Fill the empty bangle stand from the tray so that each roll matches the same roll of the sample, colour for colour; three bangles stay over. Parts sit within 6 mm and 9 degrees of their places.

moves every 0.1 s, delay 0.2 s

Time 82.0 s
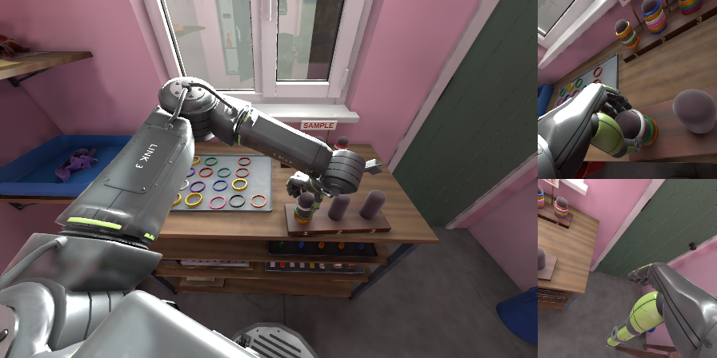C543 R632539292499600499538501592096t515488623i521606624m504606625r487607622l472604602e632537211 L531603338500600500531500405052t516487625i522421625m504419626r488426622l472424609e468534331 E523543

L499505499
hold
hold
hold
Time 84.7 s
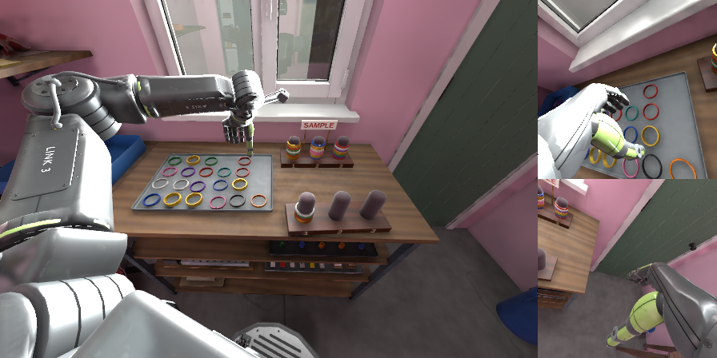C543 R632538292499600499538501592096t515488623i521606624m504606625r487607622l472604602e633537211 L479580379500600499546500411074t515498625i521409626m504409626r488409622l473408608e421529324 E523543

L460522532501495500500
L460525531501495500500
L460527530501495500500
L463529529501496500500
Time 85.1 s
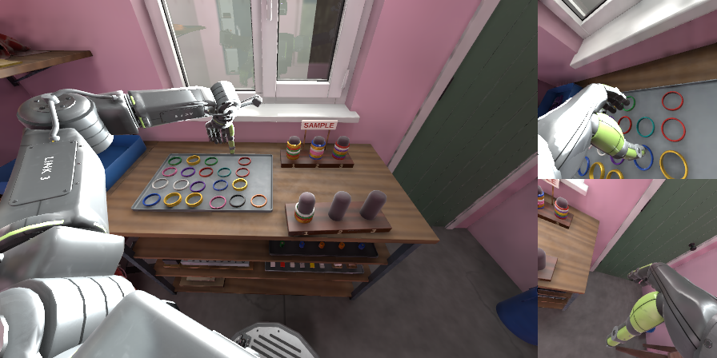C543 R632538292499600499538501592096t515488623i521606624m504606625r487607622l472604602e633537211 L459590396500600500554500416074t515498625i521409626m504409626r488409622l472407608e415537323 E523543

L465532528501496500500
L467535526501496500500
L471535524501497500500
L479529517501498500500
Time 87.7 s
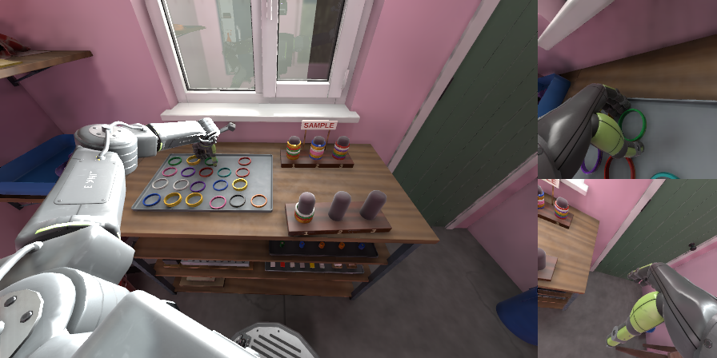C543 R632538292499600499538501592096t515488623i521606624m504606625r487607622l472604602e633537211 L436621415500600501561501421059t515492625i521417626m504419625r488419622l472425609e420551327 E523543

L503489495t500496500m500505500r500505500l500505500
L506479491t500501500i500505500m501500500r500505500l500505500
L515470480i500505500m500499500r500506500l500505500
L524468469t500496499i500502499m500502499r500502500l500494500
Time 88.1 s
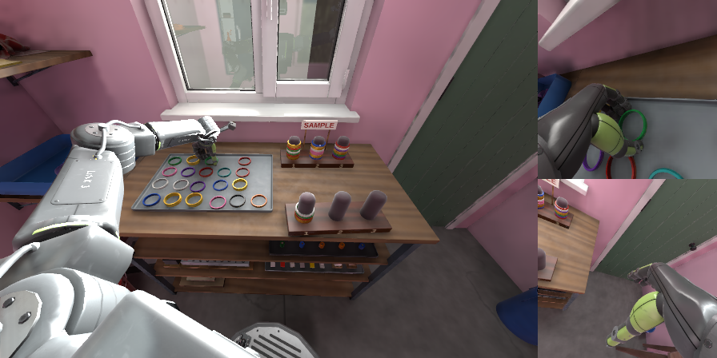C543 R632538292499600499538501592096t515488623i521606624m504606625r487607622l472604602e633537211 L437617413500600500561500421055t515491625i521421626m504422626r488425622l472431609e418549326 E523543

L531470463499502500500t500489499i499502499m500504499
L534475461499503500500t501485499i499504499
L536478460499504500500t501488499
L536481460499505500500t501487499i500508499m500506499r500502500l500501500
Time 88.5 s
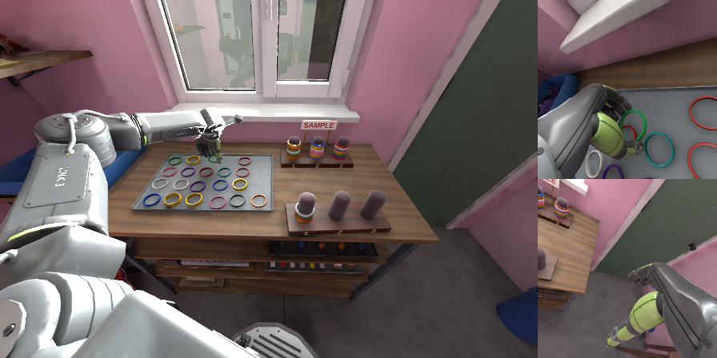C543 R632538292499600499538501592096t515488623i521606624m504606625r487607622l472604602e633537211 L448606401500600501560500420053t515490624i521421625m504422625r488427622l472426609e414544323 E523543

L538482460499505500500t500488499
L540484460499506500500e507488502
L540486461499506500500e511487504
L541487461499506500500e515488506
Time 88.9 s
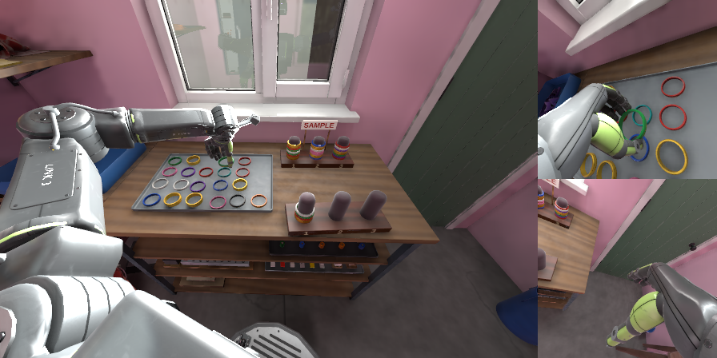C543 R632538292499600499538501592096t515488623i521606624m504606625r487607622l472604602e633537211 L464598384500600501554501416052t515489624i521421625m504422625r488429622l472426609e412540322 E523543

L542488461499506500500e520489508
L543489462499507500500
L544490464499507500500
L544491465499506500500
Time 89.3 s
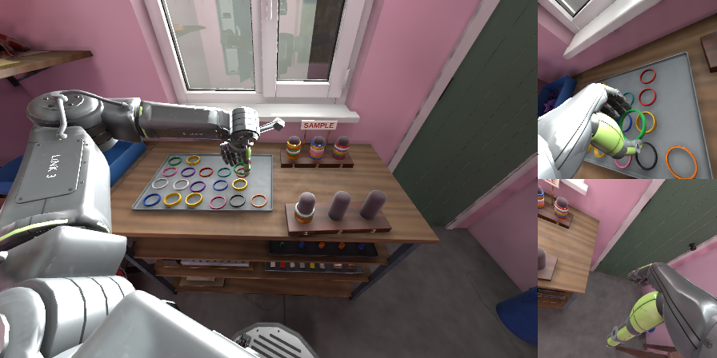C543 R632538292499600499538501592096t515488623i521606624m504606625r487607622l472604602e633537211 L481593368500600501546501411052t515489624i521422625m504422625r488429622l472427609e418535324 E523543

L545492466500506499500
L546494467500506499500
L547495468499505500500e547491507
L548496470499504500500e551491504
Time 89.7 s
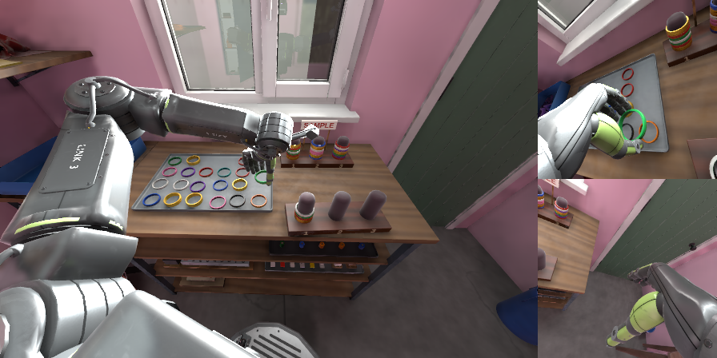C543 R632538292499600499538501592096t515488623i521606624m504606625r487607622l472604602e633537212 L503590352500600501536501407052t515489624i521422625m504422625r488429622l472427609e437530330 E523543

L547497474500503500500e550493501
L545499476500503499500
L534499482
L522499489e525494495
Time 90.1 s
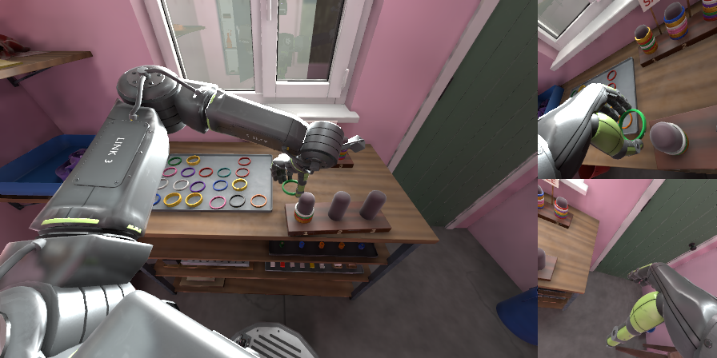C543 R632539292499600499538501592096t515488623i521606624m504606625r487607622l472604602e632537211 L524589340500600500531500405052t515489624i521422625m504422625r488429622l472427609e458527330 E523543

L510499495
hold
hold
hold
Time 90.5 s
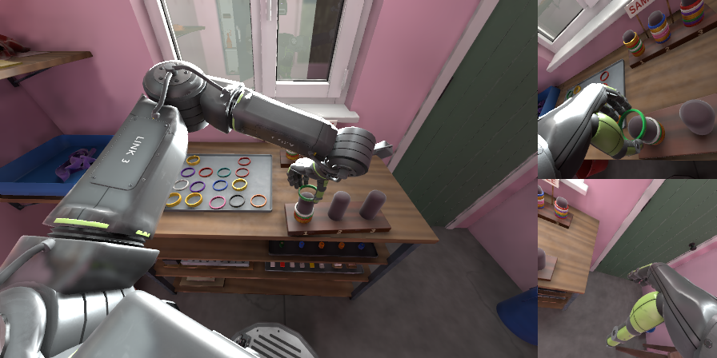C543 R632538292499600499538501592096t515488623i521606624m504606625r487607622l472604602e632537212 L530589337500600500531500405052t515489624i521422625m504422625r488429622l472427609e465525329 E523543

hold
hold
L498499499
L497499500
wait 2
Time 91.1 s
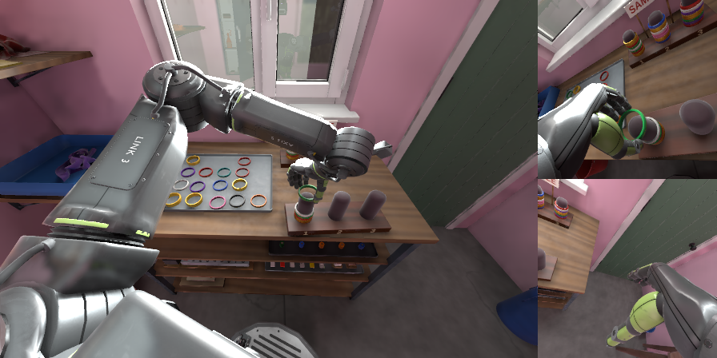C543 R632538292499600499538501592096t515488623i521606624m504606625r487607622l472604602e632537212 L530589337500600500531500405052t515489624i521422625m504422625r488429622l472427609e465525329 E523543

hold
L499504500t499488499i500507500m501507499
L499510501
L499519500
L499526499
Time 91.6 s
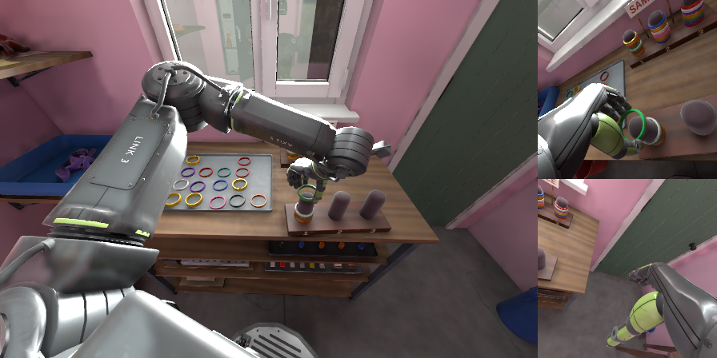C543 R632538292499600499538501592096t515488623i521606624m504606625r487607622l472604602e632537212 L530590338500600500531500405052t515489624i521422625m504422625r488429622l472427609e464526329 E523543

L499529499
L498525500
L498517500
L499510499
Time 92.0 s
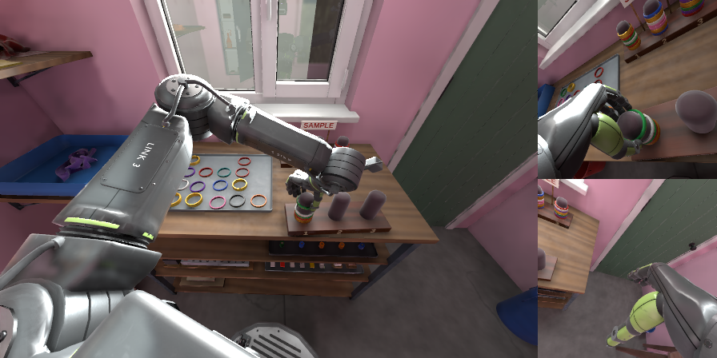C543 R632539292499600499538501592096t515488623i521606624m504606625r487607622l472604602e632537212 L530601338500600500531500405052t515489624i522422626m504422626r488429622l472427609e467533331 E523543

L499504499
hold
hold
Lt500494500i500504500m500503500
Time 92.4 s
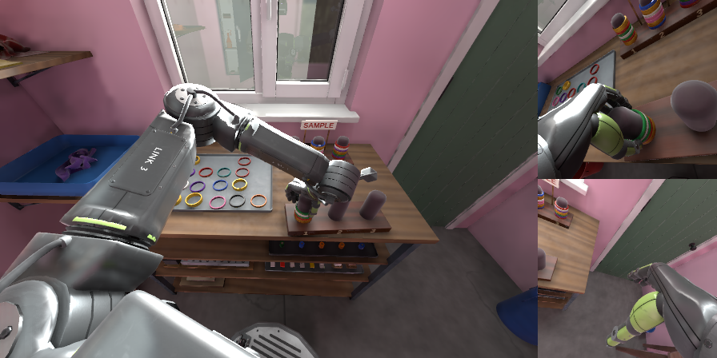C543 R632538292499600499538501592096t515488623i521606624m504606625r487607622l472604602e632537212 L530605338500600500531500405052t515489624i522422626m504422626r488429622l472427609e467534331 E523543

L499499500t500499500i500501500m500501500
L499498500t500502500i500498500m500498500r500498500l500498500
L499496499t500504500i500495500m500496500r500495500l500495500
L499489499t500509500i500488500m500488500r500484500l500486500
L498480500t500509500i499488500m500488500r500484500l500482499
L497465502t500504500r500486500
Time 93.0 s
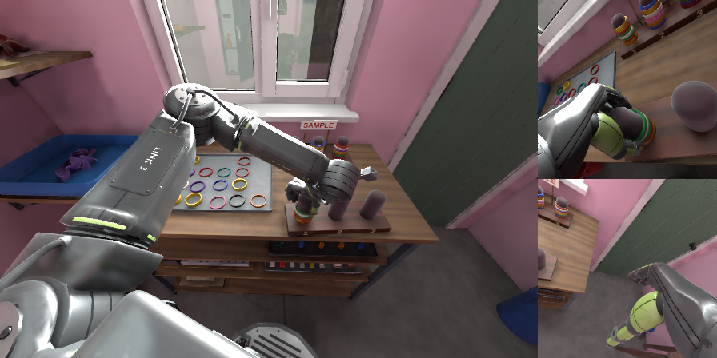C543 R632539292499600499538501592096t515488623i521606624m504606625r487607622l472604602e632537212 L530604338500600500531500405059t515493624i522419626m504419626r488426622l472423609e467533331 E523543

L494453505i499497499r500492499
L486452513
L477460522500499500500
L469473531500498500500
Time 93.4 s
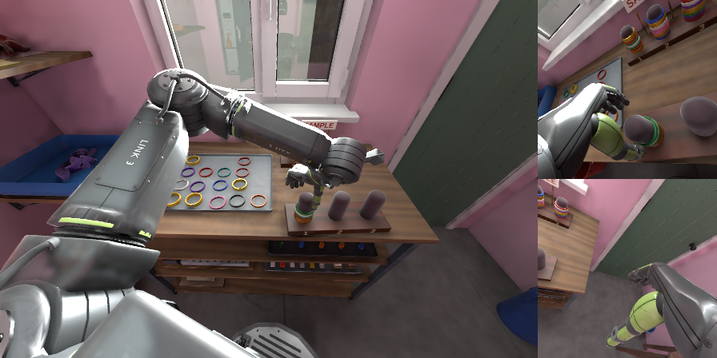C543 R632539292499600499538501592096t515488623i521606624m504606625r487607622l472604602e632537212 L529591339500600500531500405075t514499624i521408626m504409626r488410622l472407608e463527330 E523543

L465485536500498500500
L462497538500498500500i500501500
L461504538500497500500
L462511537500497500500e470510499
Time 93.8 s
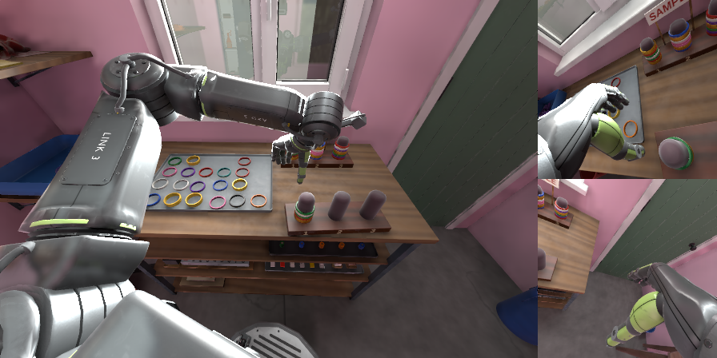C543 R632538292499600499538501592096t515488623i521606624m504606625r487607622l472604602e632537212 L515579353500600500533500406075t514498624i521408625m504408626r488408621l472407608e445524329 E523543

L463515536501497500500e474510498
L464519535501496500500
L464522534500496500500
L465526533500496500500
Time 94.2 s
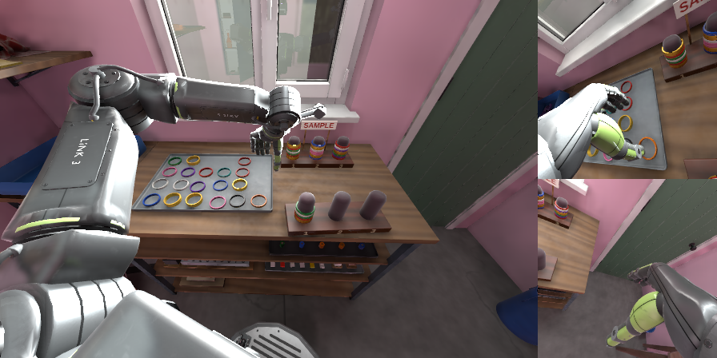C543 R632538292499600499538501592096t515488623i521606624m504606625r487607622l472604602e633537211 L500584369500600500538500407074t514498624i521409625m504408626r488408621l472407608e433529328 E523543

L467528532501497500500
L469532530501497500500
L471534528501497500500
L474536525501497500500
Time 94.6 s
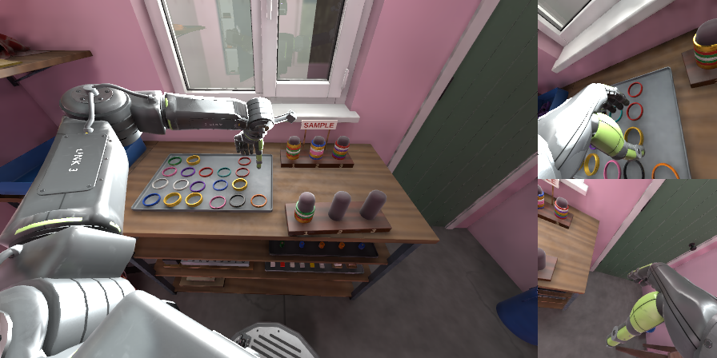C543 R632538292499600499538501592096t515488623i521606624m504606625r487607622l472604602e633537211 L487594382500600499542499409074t514498624i521409625m504408626r488408621l472407608e428534328 E523543

L478535522501497500500
L484528515
L490520508
L495509503
